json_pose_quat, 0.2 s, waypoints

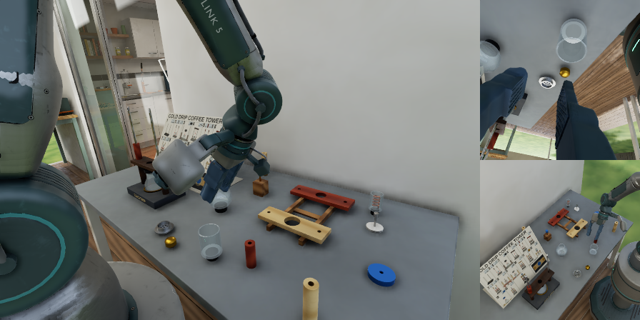R 346 7 173, -1 53 -85, -100 2 2, 39. Base. Camera -23 -320 423, 79 51 -34, 52 -85 -7
{"arm": {"position": [0.346, 0.007, 0.173], "rotation": [0.188, -0.671, 0.689, 0.199], "gripper": 0.039}, "base": [0.000, 0.000, 0.000]}

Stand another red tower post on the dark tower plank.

{"arm": {"position": [0.343, -0.048, 0.153], "rotation": [0.184, -0.709, 0.645, 0.216]}}
